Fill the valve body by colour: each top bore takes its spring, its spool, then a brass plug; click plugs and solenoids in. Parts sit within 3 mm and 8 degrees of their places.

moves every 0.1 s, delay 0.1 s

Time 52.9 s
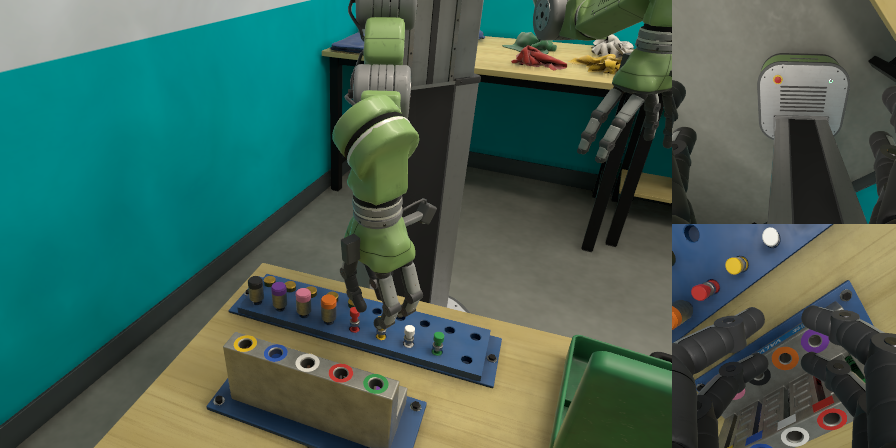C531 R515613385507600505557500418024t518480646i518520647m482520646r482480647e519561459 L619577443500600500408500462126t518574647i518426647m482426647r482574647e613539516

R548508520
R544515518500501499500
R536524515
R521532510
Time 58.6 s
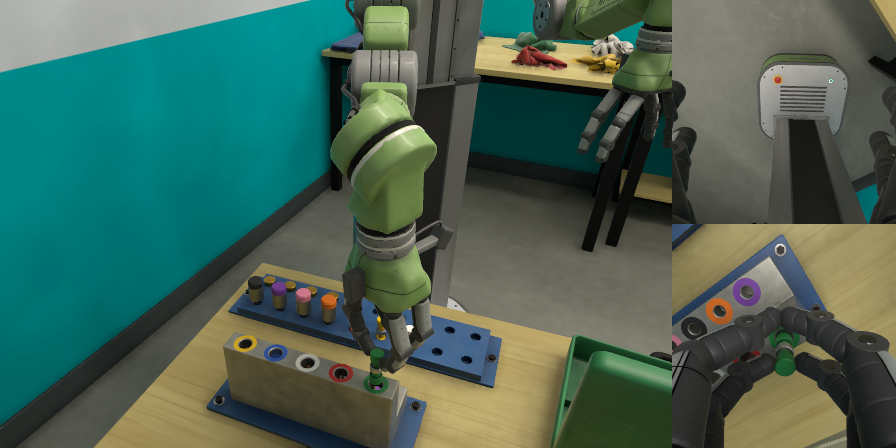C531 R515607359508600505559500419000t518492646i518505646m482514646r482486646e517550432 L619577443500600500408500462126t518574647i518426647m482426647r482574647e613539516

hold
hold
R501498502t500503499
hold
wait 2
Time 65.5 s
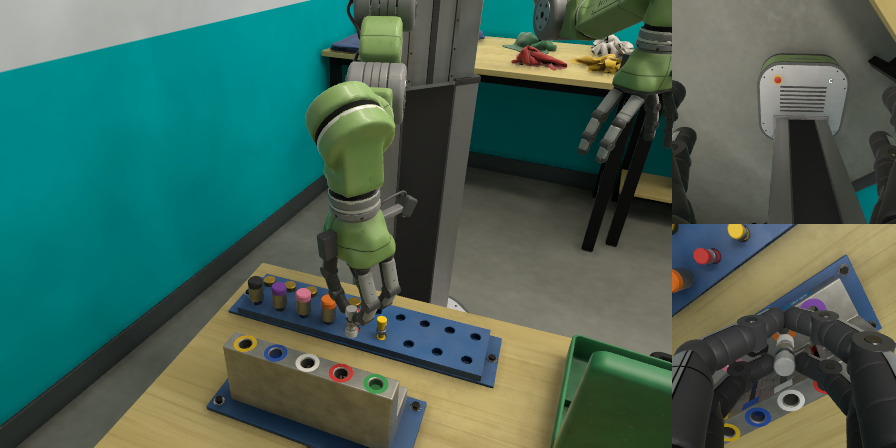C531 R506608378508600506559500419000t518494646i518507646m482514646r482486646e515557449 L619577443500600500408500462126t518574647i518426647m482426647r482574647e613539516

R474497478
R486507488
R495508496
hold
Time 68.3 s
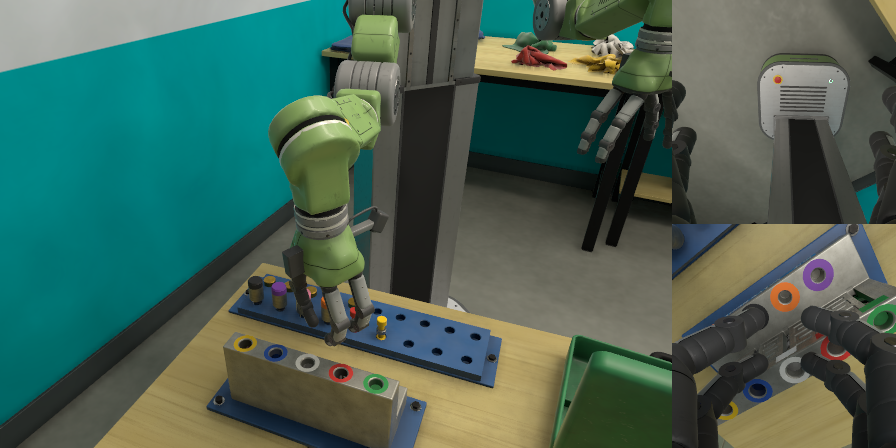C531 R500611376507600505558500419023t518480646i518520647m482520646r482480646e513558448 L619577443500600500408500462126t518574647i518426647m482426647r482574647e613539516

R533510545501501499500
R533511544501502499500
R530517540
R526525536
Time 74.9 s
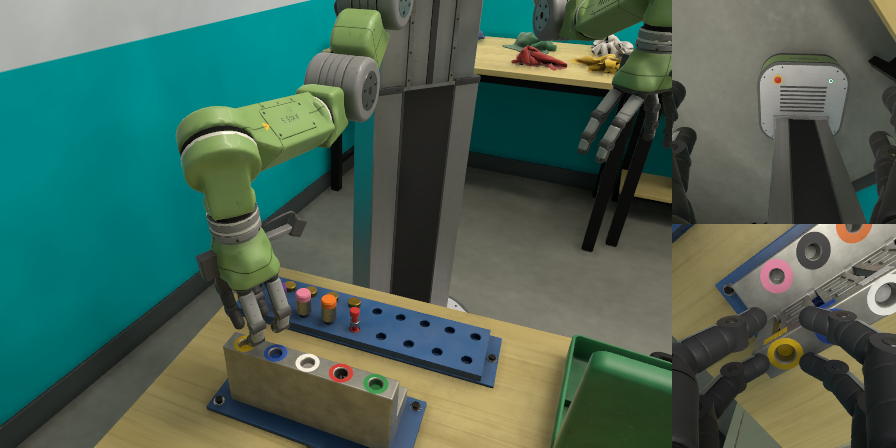C531 R473612377507600505559500419022t518481647i518519647m482519646r482481646e502553443 L619577443500600500408500462126t518574647i518426647m482426647r482574647e613539516

R536499531500504500500
R544507538501505500500
R545508538501505499500
R545509538500505499500
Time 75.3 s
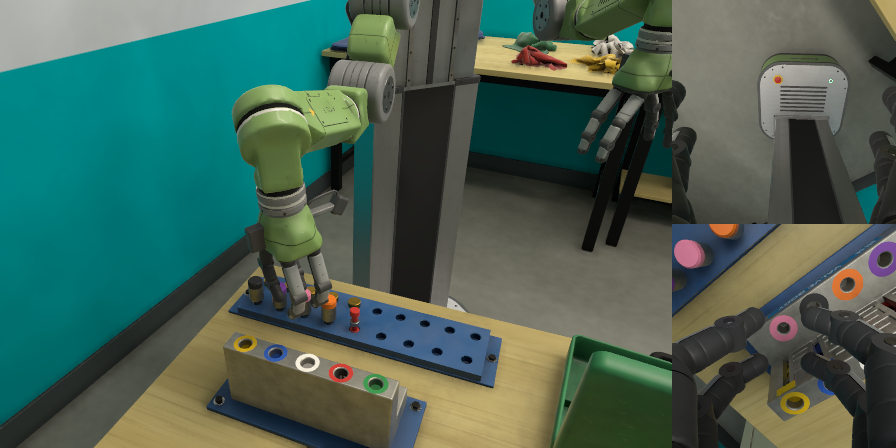C531 R488612390507600504554500416024t518480647i518520647m482520646r482480646e510559456 L619577443500600500408500462126t518574647i518426647m482426647r482574647e613539516

R544510537500505499500
R542514536501505499500
R538521533501504499500
R525531522500503500500
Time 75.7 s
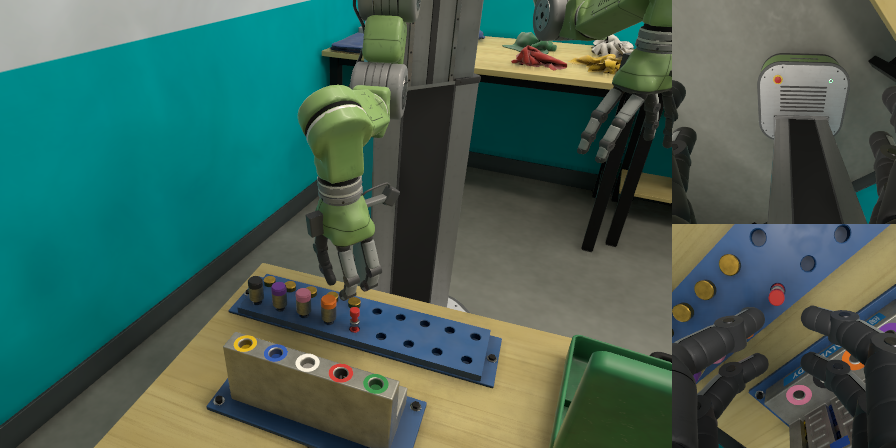C531 R506617404508600504548500412024t518480647i518520647m482520646r482480646e519564474 L619577443500600500408500462126t518574647i518426647m482426647r482574647e613539516

R511538510
R503535503
R501525501500500499500
R500513501
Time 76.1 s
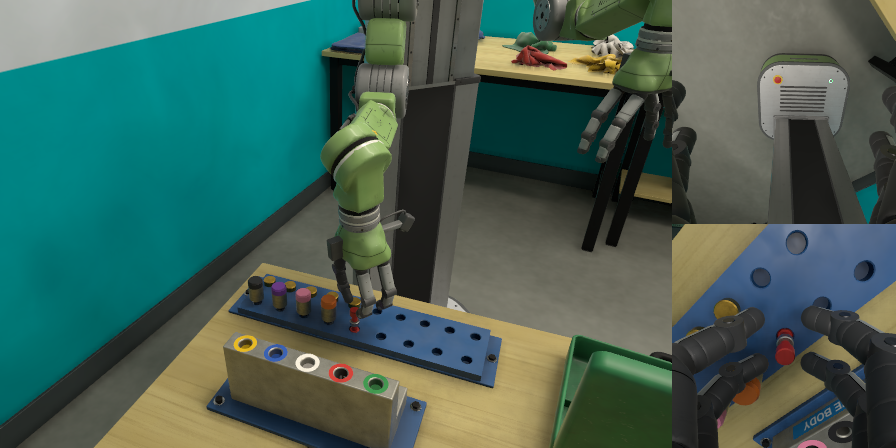C531 R511630408507600504546500411024t518480647i518520647m482520646r482480646e521566481 L619577443500600500408500462126t518574647i518426647m482426647r482574647e613539516

hold
hold
hold
Rt500505500i500495500m500495500r500504500
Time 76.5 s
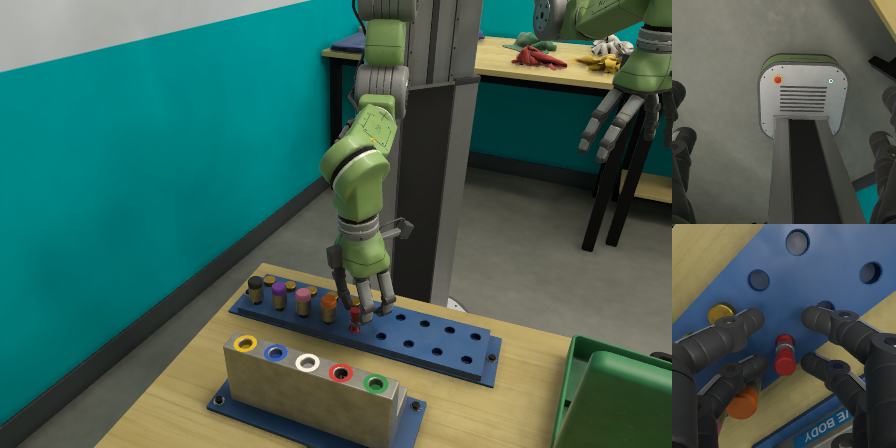C531 R511633408508600504546500411024t518480647i518520647m482520646r482480646e521567481 L619577443500600500408500462126t518574647i518426647m482426647r482574647e613539516

R500499500500499500500
R500499500500498500500t500505500i500495500r500504500
Rt500505500i500495500m500495500r500504500
R500500502500499500500t500505500i500495500m500495500r500504500
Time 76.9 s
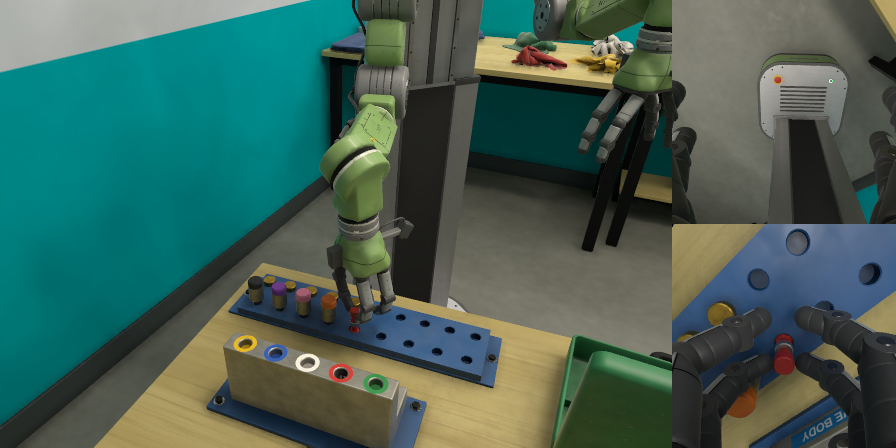C531 R511633408508600504547500412015t518485647i518515647m482516646r482483646e521566481 L619577443500600500408500462126t518574647i518426647m482426647r482574647e613539516

R500500502500499500500t500505500i500495500m500495500r500504500
R500499501500498500500t500505500i500494500m500501500r500499500
R500499501t500505500i500494500
R500500501500499500500t500505500i500494500
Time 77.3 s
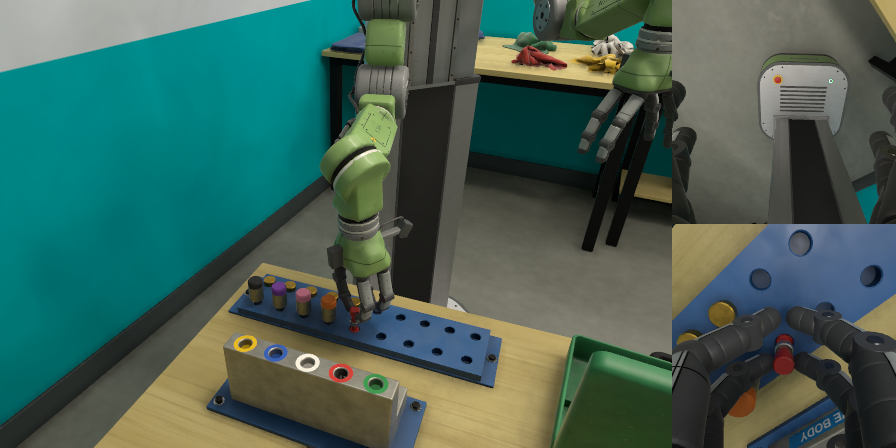C531 R511633408508600504549500413001t518492647i518509647m482515647r482484647e521566481 L619577443500600500408500462126t518574647i518426647m482426647r482574647e613539516

R500500501500499500500t500502499i500496498m500492498r500507498
R500499501t500507496i500488494m500484495r500515495
R500497501t500503498i500495497m500491498r500508498
R500496501
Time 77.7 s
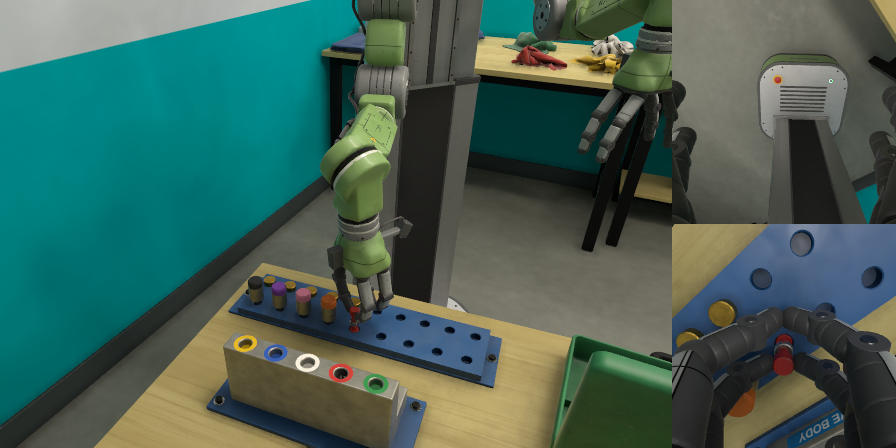C531 R511633408508600505550500413000t518494646i518506646m482513647r482485646e521566481 L619577443500600500408500462126t518574647i518426647m482426647r482574647e613539516

R500493501
R500485501r500508498
R500475500t500502499i500496498
R499464494
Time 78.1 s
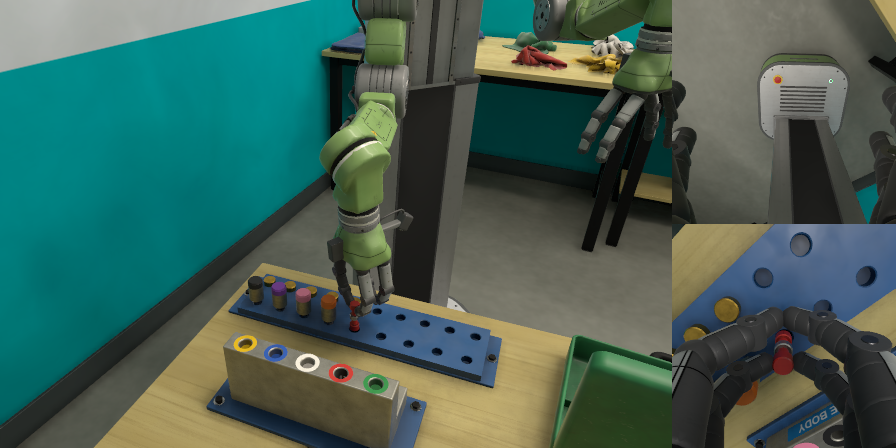C531 R511629408508600504550500413000t518494646i518506646m482513647r482485647e521566481 L619577443500600500408500462126t518574647i518426647m482426647r482574647e613539516

R498458487
R496462473
R495471462
R494478455
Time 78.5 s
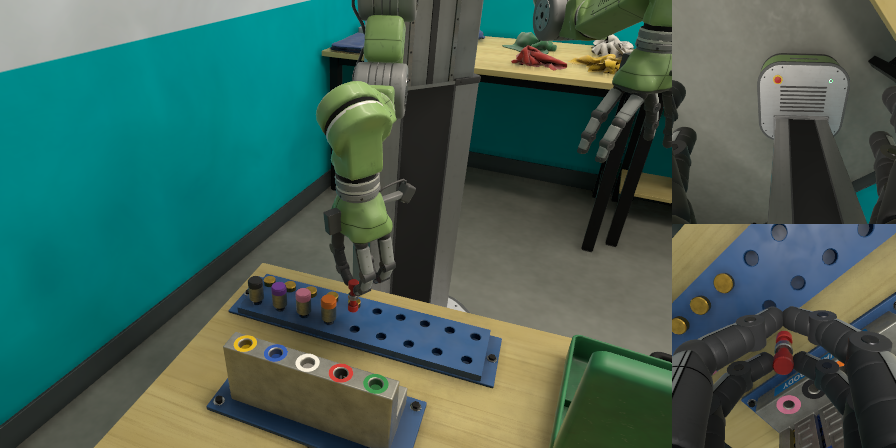C531 R509613400508600504550500413000t518493646i518506646m482513647r482485647e520564474 L619577443500600500408500462126t518574647i518426647m482426647r482574647e613539516

R494482452
R494484451
R494484452
R494484454
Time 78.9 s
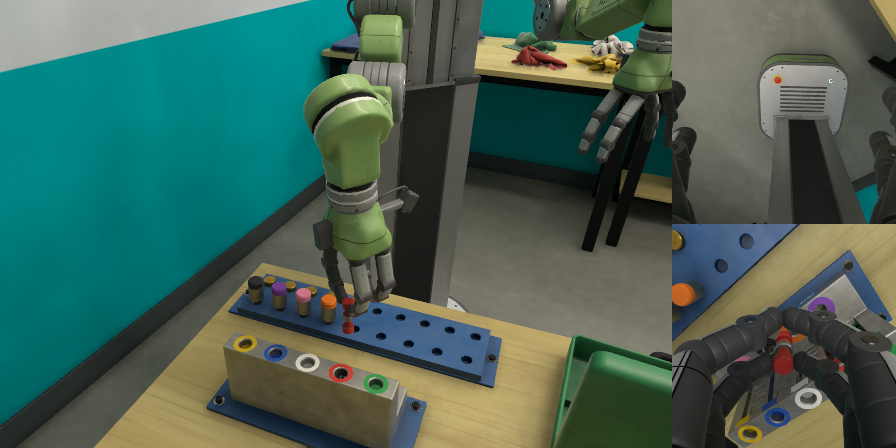C531 R507606380508600505550501413000t518493646i518506646m482513647r482485647e516559454 L619577443500600500408500462126t518574647i518426647m482426647r482574647e613539516

R494486457
R497497469
R499507484
R500508495
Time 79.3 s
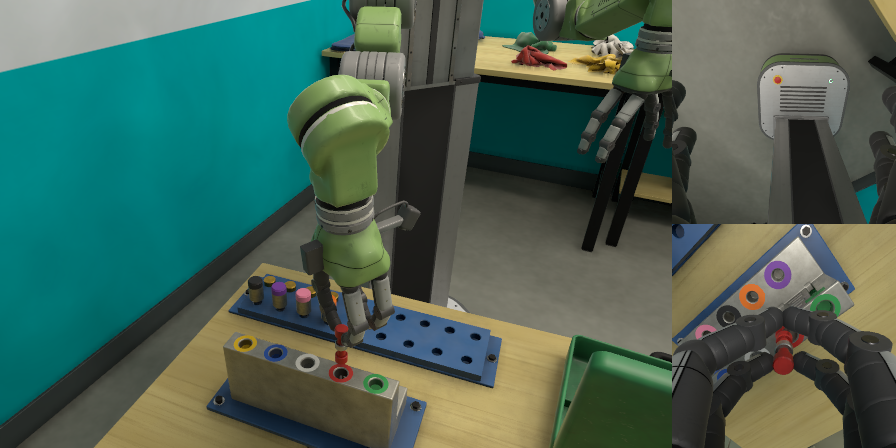C531 R505604364508600506550501414000t518493646i518506646m482513647r482485647e513551437 L619577443500600500408500462126t518574647i518426647m482426647r482574647e613539516

hold
hold
hold
hold
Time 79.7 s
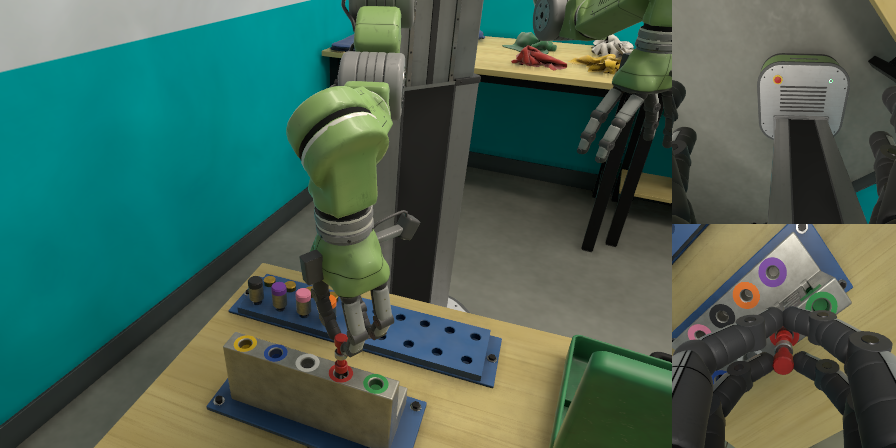C531 R505605363508600505550500413000t518493646i518506646m482513647r482485647e513551436 L619577443500600500408500462126t518574647i518426647m482426647r482574647e613539516

R500503501
R500506501
R500510501i500497498
R500512501
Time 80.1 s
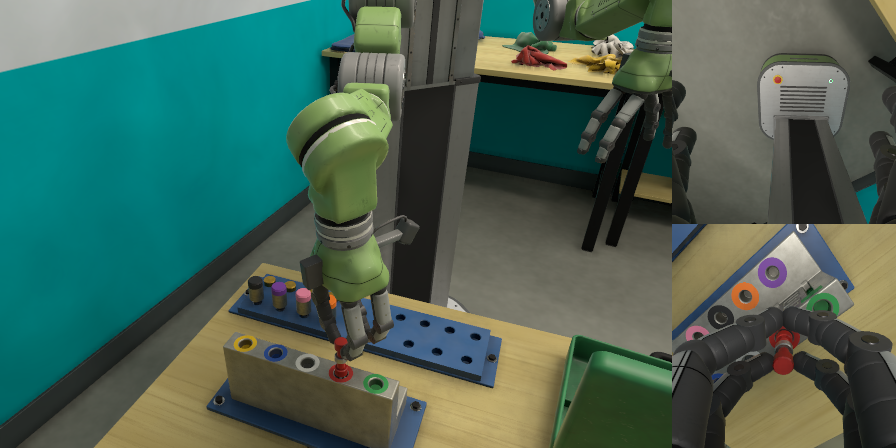C531 R505607363508600505550500414000t518493646i518506646m482513647r482485647e513551436 L619577443500600500408500462126t518574647i518426647m482426647r482574647e613539516

R500514501
R500515501t500502499
R501514502
R501512502
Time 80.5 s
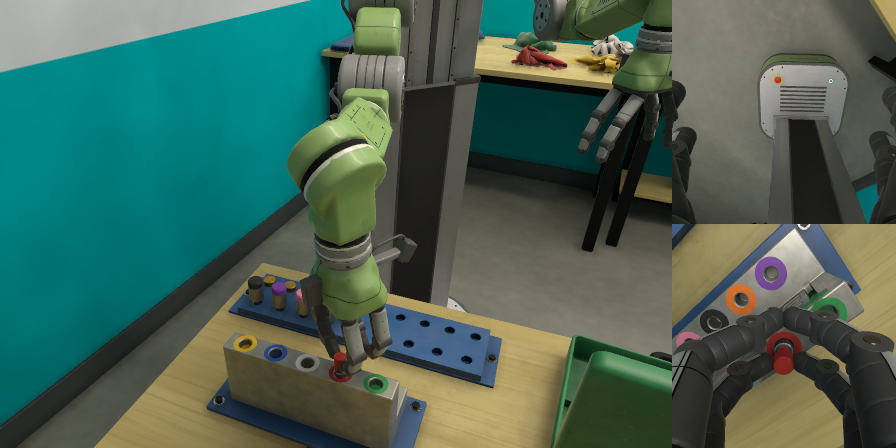C531 R504614363508600505550500413000t518494646i518507646m482513647r482485647e513552436 L619577443500600500408500462126t518574647i518426647m482426647r482574647e613539516

R500506501
hold
hold
hold
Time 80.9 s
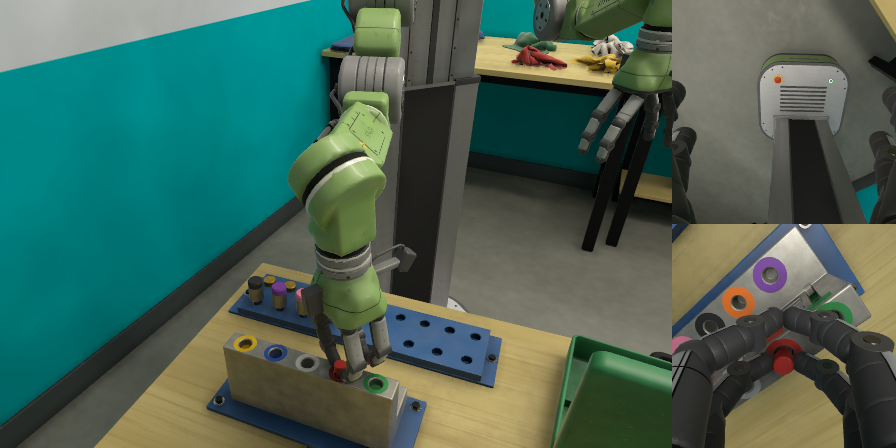C531 R504616363508600505550500413000t518494646i518507646m482513647r482485647e513553436 L619577443500600500408500462126t518574647i518426647m482426647r482574647e613539516

R501498501t500497500i500501500m500496498r500504498
Rt500490501i500510501m500503499r500498499
R501495502t500485500i500515501m500508499r500494499
R501486504t500488500m500508499r500493499
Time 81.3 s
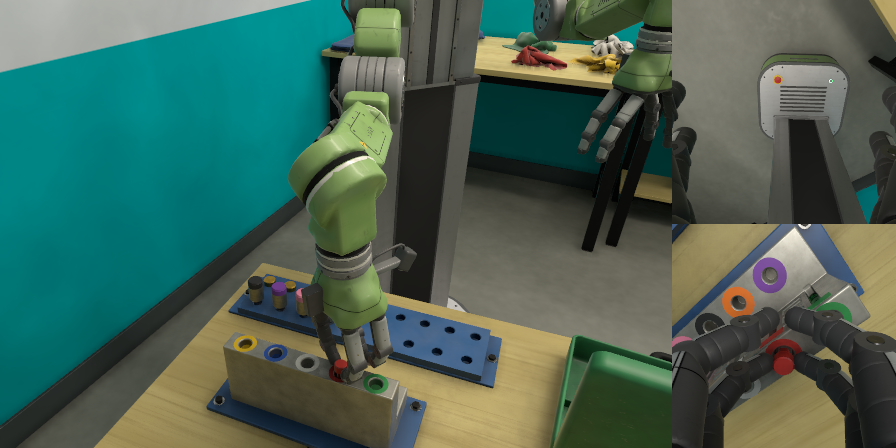C531 R505616363508600505550500413008t518487647i518511646m482515647r482484647e513553436 L619577443500600500408500462126t518574647i518426647m482426647r482574647e613539516

R501479510i500508500r500495500
R502487527499498501500t500499500i500503500m500503500
R504500544499497501500
R506507553500496501500
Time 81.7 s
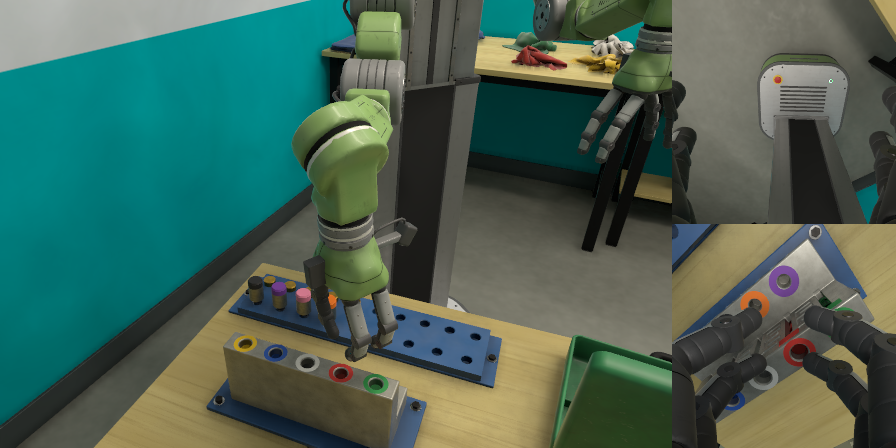C531 R505611370507600503552499414027t518478646i518522647m482521646r482479646e514555441 L619577443500600500408500462126t518574647i518426647m482426647r482574647e613539516

R506508555500496502500
R506510555500496502500
R506510554500496501500
R505510553500496501500
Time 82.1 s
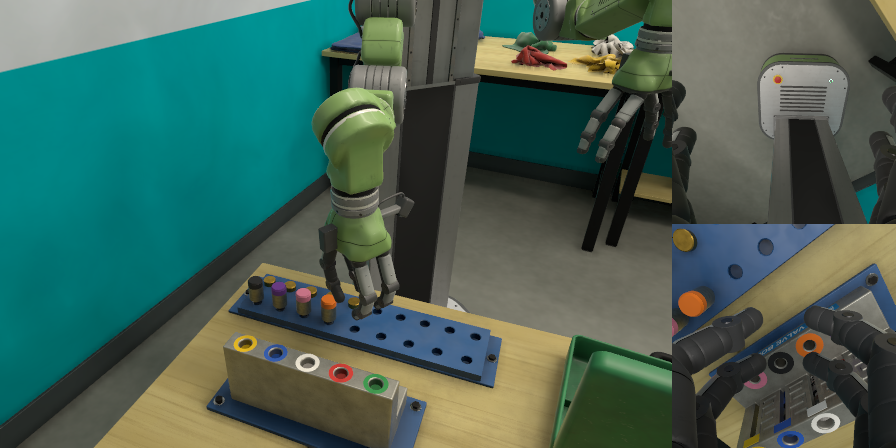C531 R508614392505600503556499417027t518479646i518522647m482521646r482479646e518562463 L619577443500600500408500462126t518574647i518426647m482426647r482574647e613539516

R505510553499496502500
R505512553499496502500
R505517551499495502500
R504528541
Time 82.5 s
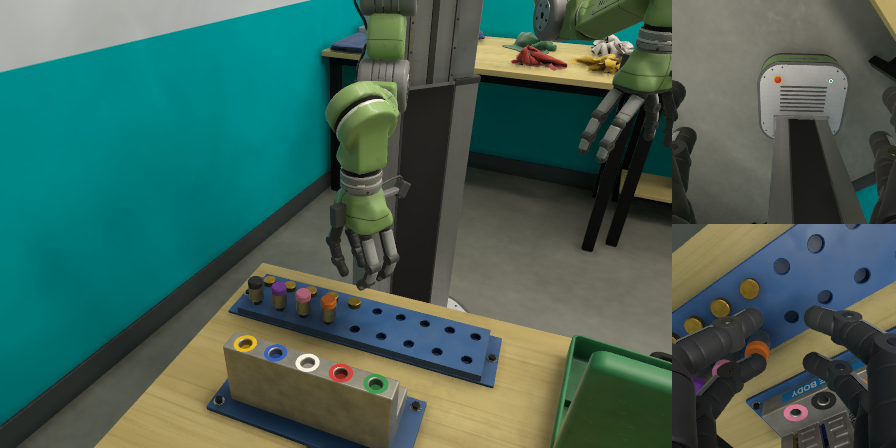C531 R509618411502600501560499420027t518479646i518522647m482521646r482479646e522565486 L619577443500600500408500462126t518574647i518426647m482426647r482574647e613539516

R503538529
R502540515
R501536505
R500528500
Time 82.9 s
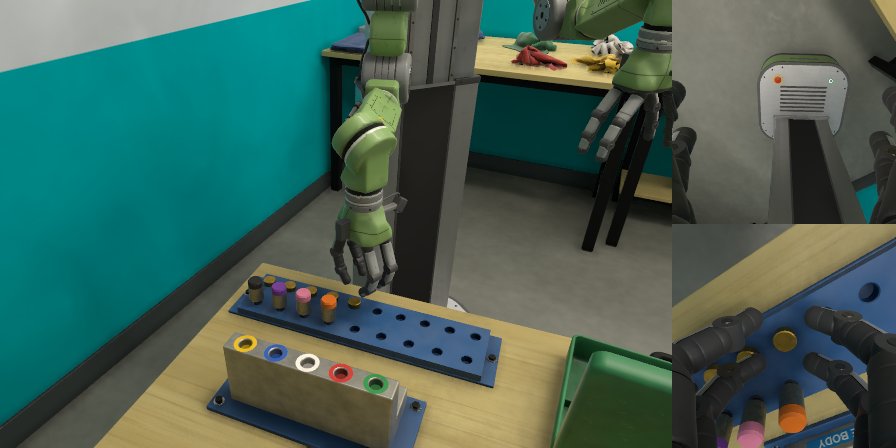C531 R511634424501600501563500422027t518479646i518522647m482521646r482479646e525565499 L619577443500600500408500462126t518574647i518426647m482426647r482574647e613539516

R500519500
R500509501
hold
hold
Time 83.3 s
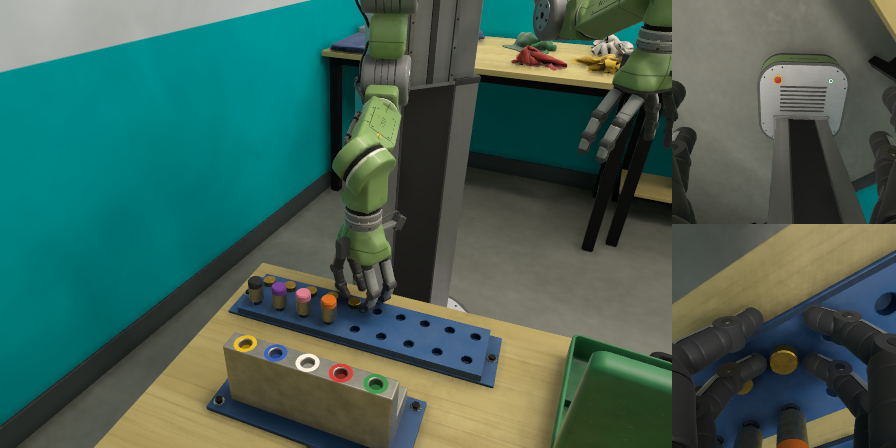C531 R511640424501600501563500422027t518479646i518521647m482521646r482479646e524566498 L619577443500600500408500462126t518574647i518426647m482426647r482574647e613539516

hold
R499502502t500502500i500497500m500498500r500502500
R499502502501499500500t500504500i500495500m500496500r500504500
R499502502501498500500t500504500
Rt500504500i500495500m500496500r500504500
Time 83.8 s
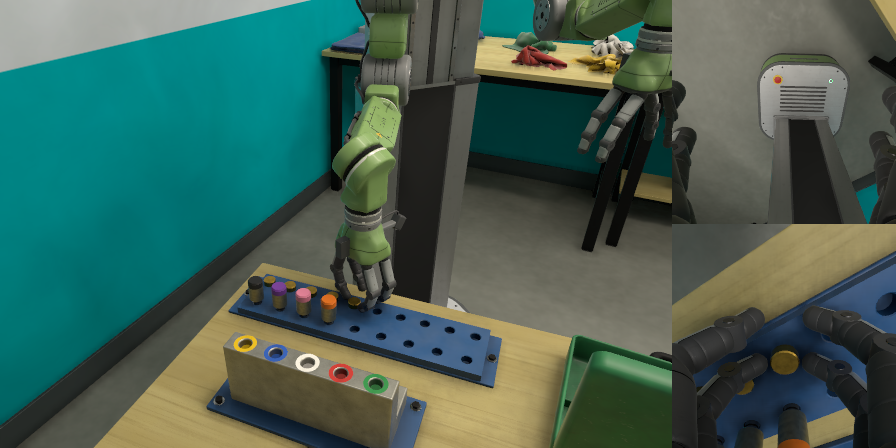C531 R511640424501600501563500422023t518481646i518520647m482520646r482480646e524566498 L619577443500600500408500462126t518574647i518426647m482426647r482574647e613539516

R500501502500499500500t500504500i500495500m500496500r500504500
R500501502500498500500t500504500i500495500m500499500
Rt500504500i500495500m500501500r500499500
Rt500504500i500495500
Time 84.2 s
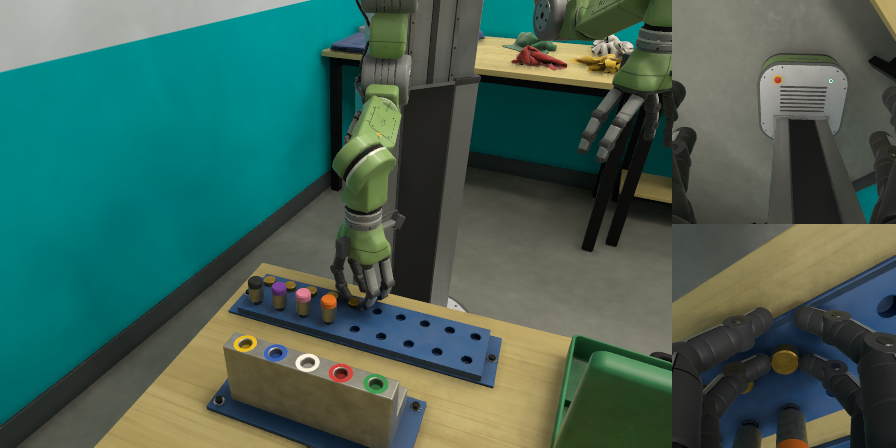C531 R511640424501600500565500424012t518486646i518514647m482518646r482482646e525566498 L619577443500600500408500462126t518574647i518426647m482426647r482574647e613539516

R500502501501499499500t500504500i500495500
R500501501501498499500t500504500i500495500
Rt500504500i500495500r500499501
R499501501500498500500t500504500i500496500m500501501
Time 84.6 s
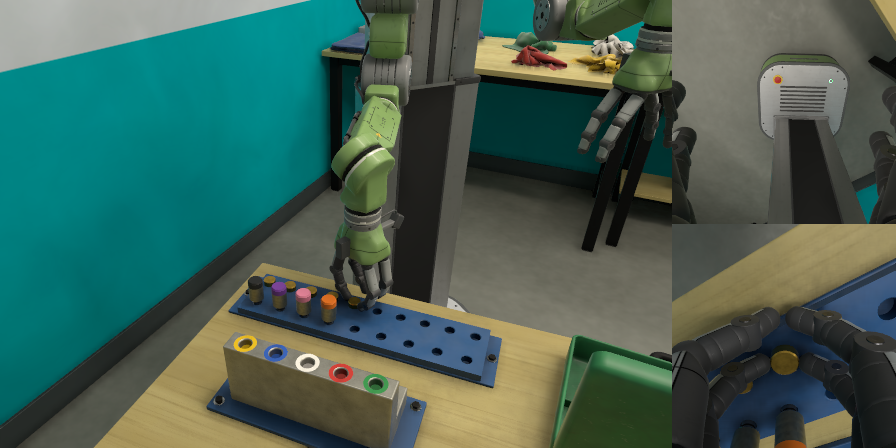C531 R511640424502600501566500425003t518490646i518509647m482518646r482482646e525566498 L619577443500600500408500462126t518574647i518426647m482426647r482574647e613539516

Rt500500499i500499499m500500501r500500501
Rt500503498i500494497m500494499r500505499
R500501501t500508496i500487493m500487496r500512496
R500500501t500512494i500482490m500481492r500518492
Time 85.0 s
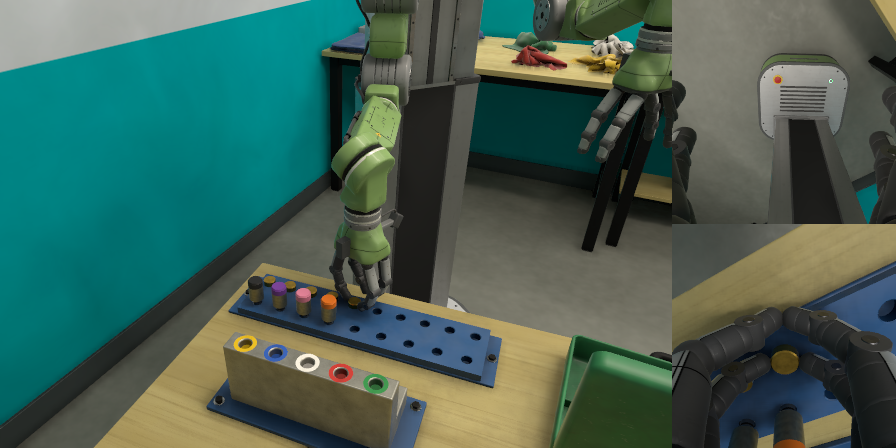C531 R511640424501600501567500426000t518492646i518506646m482518646r482482646e525566498 L619577443500600500408500462126t518574647i518426647m482426647r482574647e613539516

R500499501t500506498i500491496m500491497r500509497
R500497501t500501499i500497499m500498499r500502499
R500495501t500500499i500498499
R500492501500499500500t500501499i500498499
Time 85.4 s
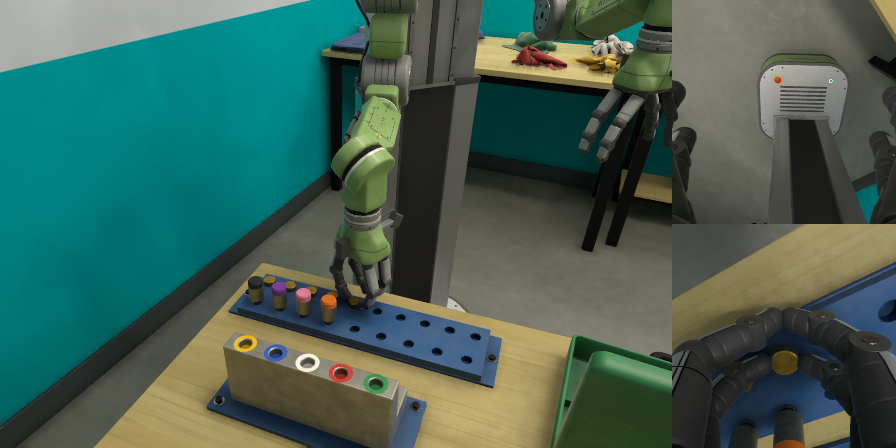C531 R511640424501600501567500426000t518493646i518505645m482517646r482483646e525565498 L619577443500600500408500462126t518574647i518426647m482426647r482574647e613539516

R500482501m500497499r500503499
R500471499500500500500
R500460490
R501456481
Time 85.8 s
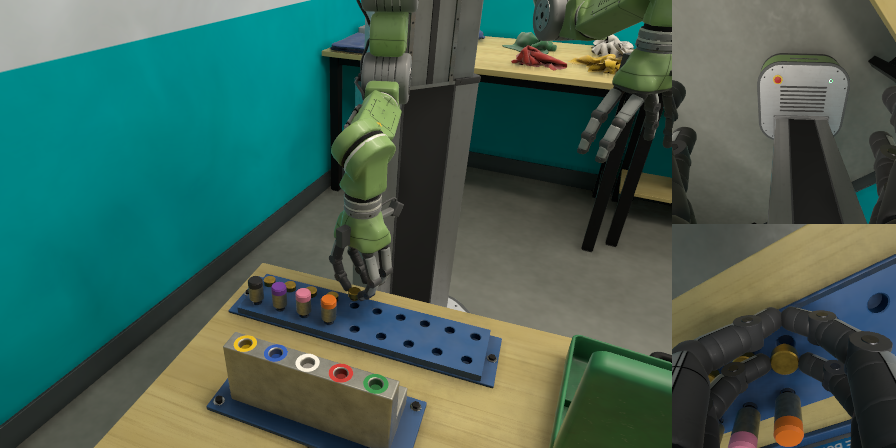C531 R511635424501600501568500427000t518492646i518505646m482518646r482482646e525565499 L619577443500600500408500462126t518574647i518426647m482426647r482574647e613539516

R503464465
R504476453
R504484446i500497499
R504487445
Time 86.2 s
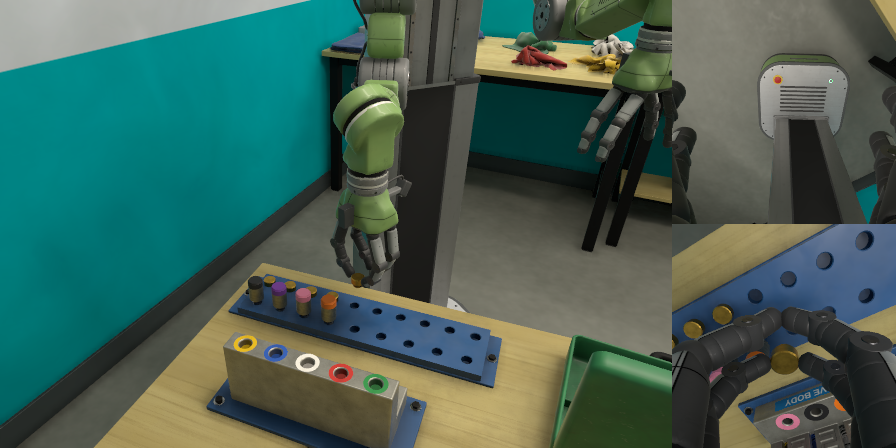C531 R511619411501600501568500427000t518492646i518506646m482518646r482482646e522565486 L619577443500600500408500462126t518574647i518426647m482426647r482574647e613539516

R504489445
R504489446
R504488447
R503488447
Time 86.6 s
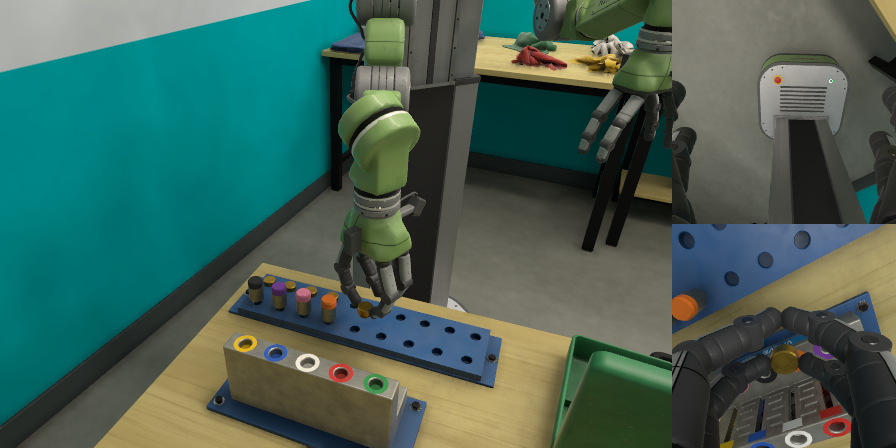C531 R513614388501600502568501426000t518492646i518505646m482518646r482482646e519563462 L619577443500600500408500462126t518574647i518426647m482426647r482574647e613539516

R504488447
R504491450
R503500464
R502509480
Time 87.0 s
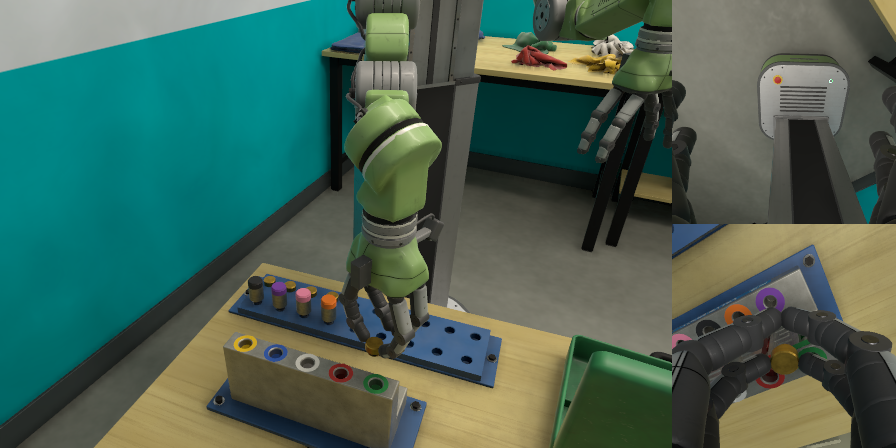C531 R515610365501600502568501427000t518492646i518505646m482518646r482482646e519555441 L619577443500600500408500462126t518574647i518426647m482426647r482574647e613539516

R501509493
hold
hold
hold
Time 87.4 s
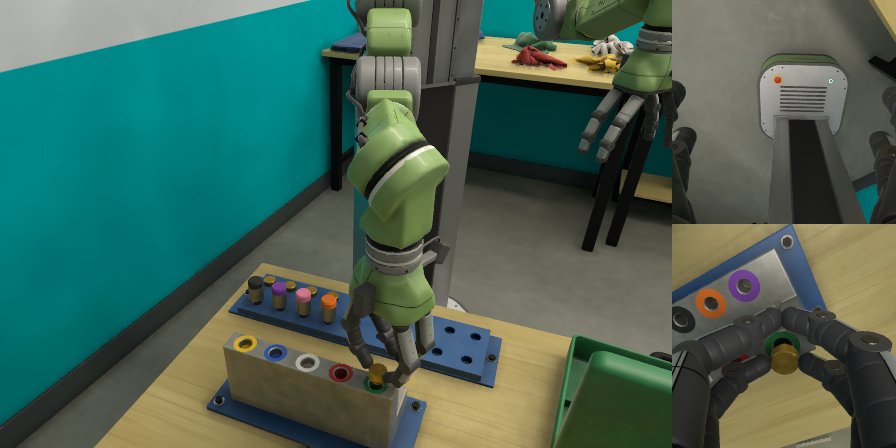C531 R515613359501600502568500427000t518492646i518505646m482518646r482482646e519552436 L619577443500600500408500462126t518574647i518426647m482426647r482574647e613539516

hold
hold
hold
hold
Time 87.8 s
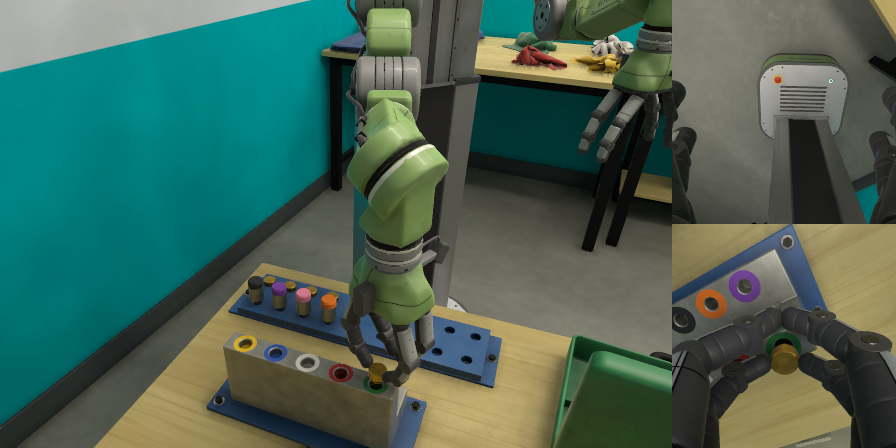C531 R515613360502600501568500427000t518492646i518505646m482518646r482482646e519553436 L619577443500600500408500462126t518574647i518426647m482426647r482574647e613539516

R500499501
R499502501
R499505501
R500506501
R500506501
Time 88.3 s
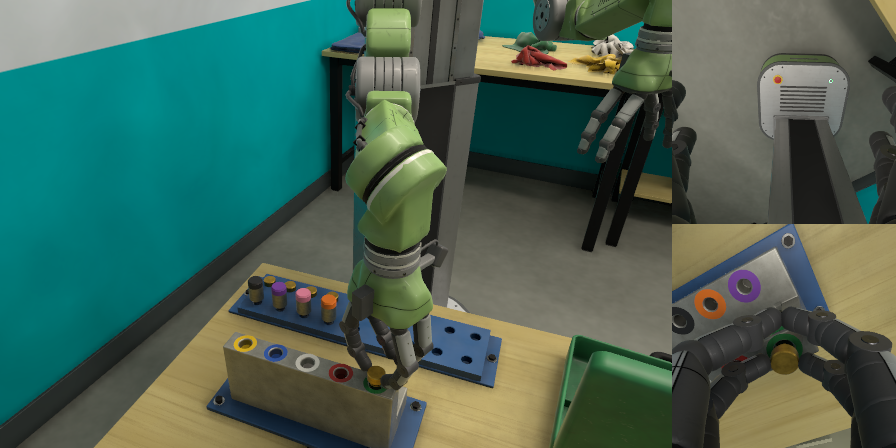C531 R515615359501600501568500426000t518492646i518505646m482518646r482482646e518553436 L619577443500600500408500462126t518574647i518426647m482426647r482574647e613539516

hold
R500500501
hold
hold
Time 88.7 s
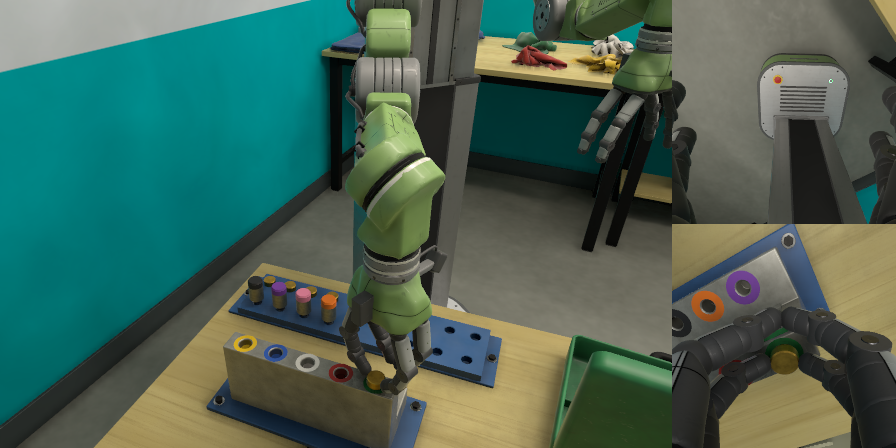C531 R515616359502600501568500427000t518492646i518505646m482518646r482482646e518553436 L619577443500600500408500462126t518574647i518426647m482426647r482574647e613539516

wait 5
Rt500501500i500499499m500498499r500502499
R500498501t500494501i500506500m500501500r500499500
R500497501t500488501i500514501m500503501r500497501
R500495502t500488501i500515501m500503501r500497501
R500486506t500492500r500497501
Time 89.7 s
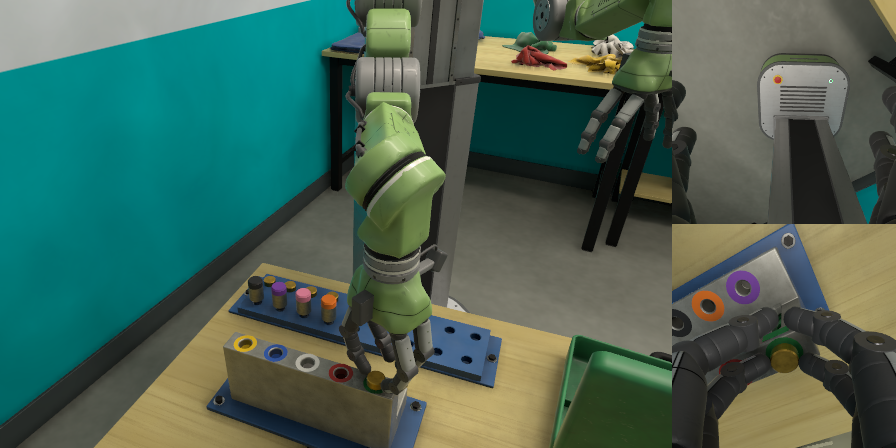C531 R515616359502600501568500427003t518489646i518508646m482518646r482482646e518553436 L619577443500600500408500462126t518574647i518426647m482426647r482574647e613539516

R498479513
R494487531500501500500m500501500
R491500548
R489508557501502500500
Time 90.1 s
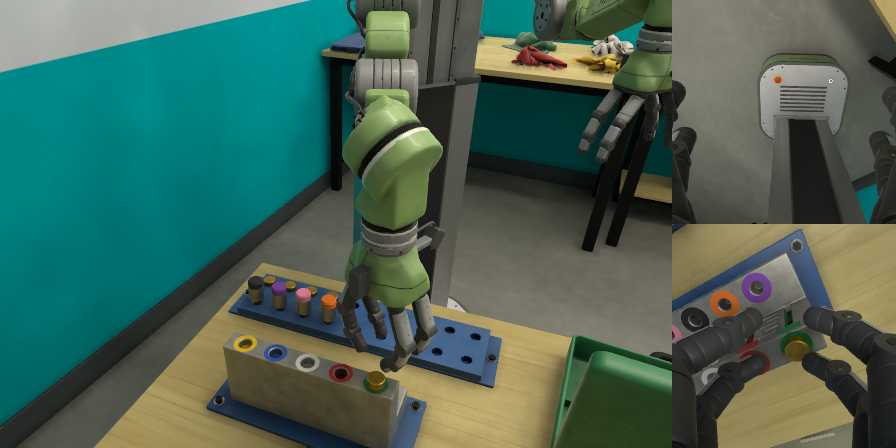C531 R513610365501600500567499426027t518479646i518521647m482521647r482479647e518555441 L619577443500600500408500462126t518574647i518426647m482426647r482574647e613539516

R489509558
R489510558501502500500
R489510558
R489510557501502500500
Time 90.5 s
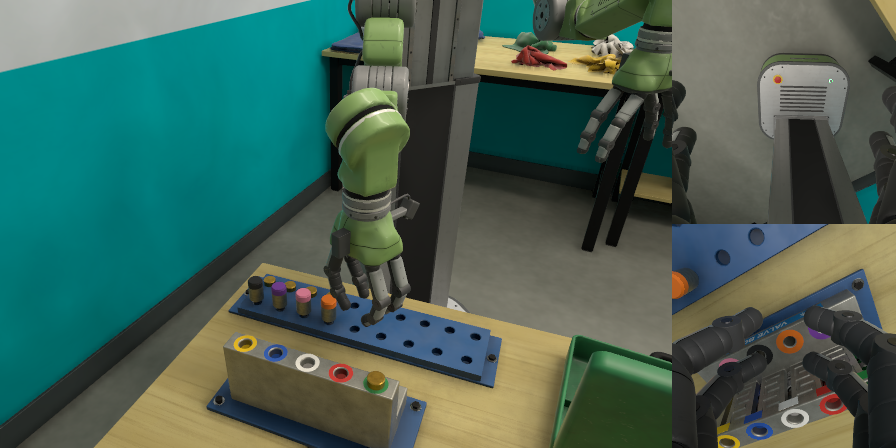C531 R509613388502600501566499425027t518479646i518521647m482521647r482479647e519563463 L619577443500600500408500462126t518574647i518426647m482426647r482574647e613539516

R489510558
R489510558501502501500
R489513556
R490524548500501500500
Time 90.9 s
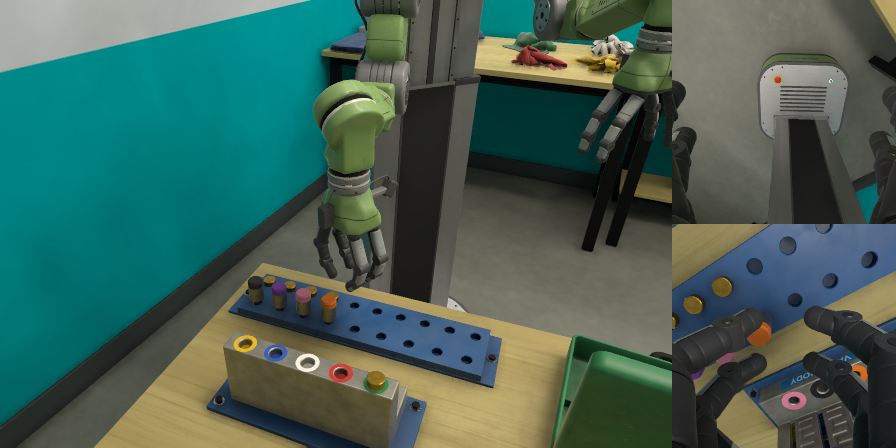C531 R504617412502600501564499423027t518479646i518521647m482521647r482479647e522565485 L619577443500600500408500462126t518574647i518426647m482426647r482574647e613539516

R493536538500501500500
R496542522
R498541509
R499532501
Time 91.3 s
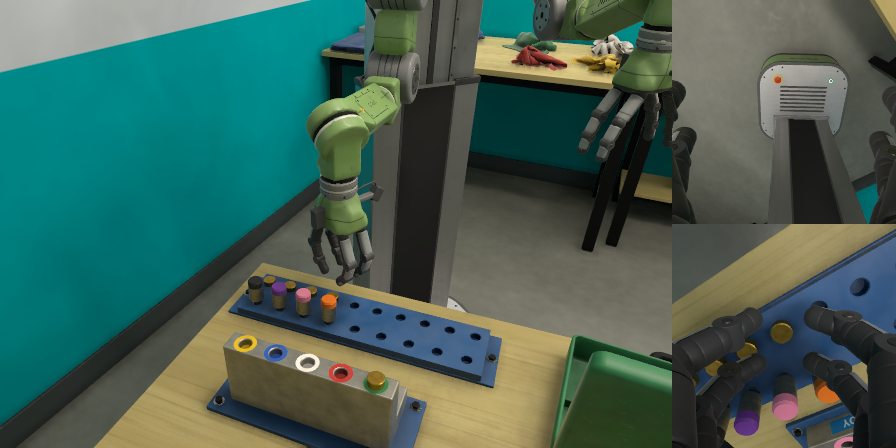C531 R501628427502600501563499422027t518479646i518521647m482521647r482479647e528564499 L619577443500600500408500462126t518574647i518426647m482426647r482574647e613539516

R500522500
R500510500
R501503501500500500500
hold
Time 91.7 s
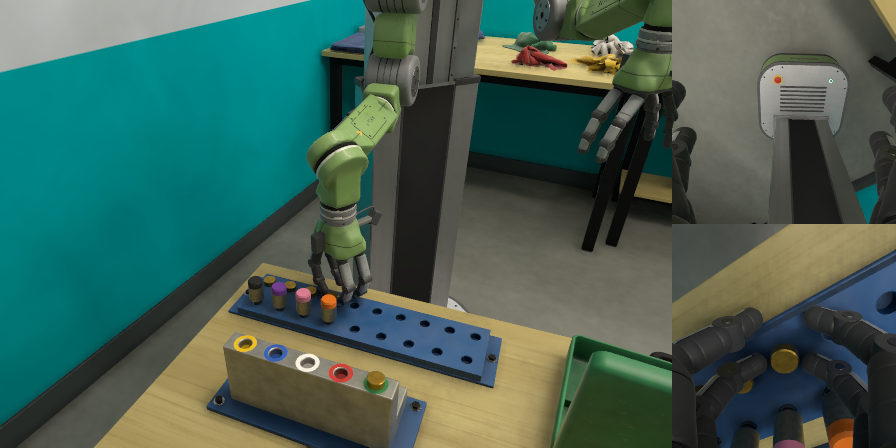C531 R501640428501600501563500422027t518479646i518521647m482521646r482479646e528565498 L619577443500600500408500462126t518574647i518426647m482426647r482574647e613539516

hold
Rt500502500i500497500m500498500r500502500
R501502502501499499500t500505500i500495500m500496500r500504500
hold
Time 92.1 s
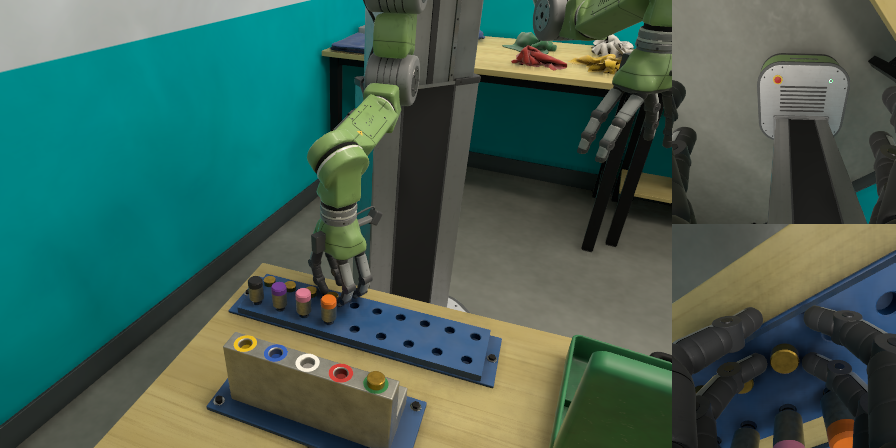C531 R501640428501600501563500422026t518479646i518521647m482521646r482479646e527565498 L619577443500600500408500462126t518574647i518426647m482426647r482574647e613539516

R501502502500498500500t500505500i500495500m500496500r500504500
Rt500505500i500495500m500496500r500504500
R500502502t500505500i500495500m500501500r500499500
R500502502501499499500t500505500i500495500
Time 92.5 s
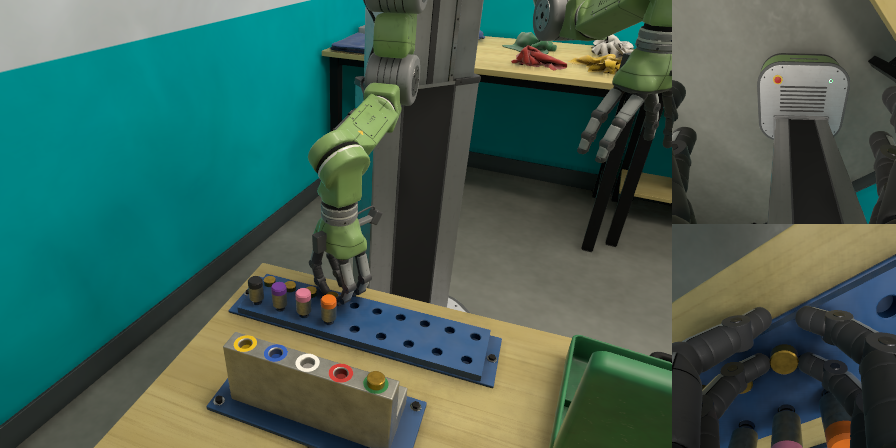C531 R501640428501600500564500423014t518485646i518515647m482518646r482482646e528565499 L619577443500600500408500462126t518574647i518426647m482426647r482574647e613539516

R500502502501498499500t500505500i500495500m500501500
Rt500505500i500495500
R500501502501498500500t500505500i500495500m500501501
Rt500504500i500495500
